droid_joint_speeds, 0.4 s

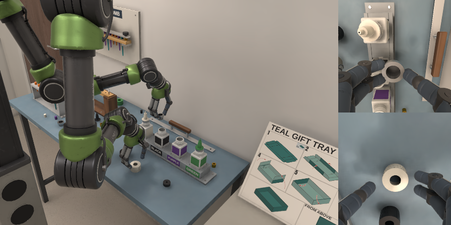R joints -37 -23 106 -30 -55 -130, 333 -86 49, 0 0 -100, -100 3 0, 56, tips 0 -37 146, 12 37 147, -12 36 147. L joints -34 11 92 -20 -67 -150, 530 -39 163, 1 0 -100, 100 -9 1, 24, tips 0 20 145, 12 -22 147, -12 -19 146. Torso joints 816. Base. Camera -260 -781 804, 65 57 -50, 67 -74 3

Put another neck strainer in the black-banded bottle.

[0.00, 0.00, 0.00, 0.00, 0.00, 0.00, 0.55, 0.000, 0.000, 0.000, 0.000, 0.000, 0.000, 0.000, 0.000, 0.000, -0.16, -0.02, -0.07, -0.02, 0.08, 0.05, 0.93, 0.000, 0.000, 0.000, 0.000, 0.000, 0.000, 0.000, 0.000, 0.000, 0.000, 0.000, 0.000, 0.000]
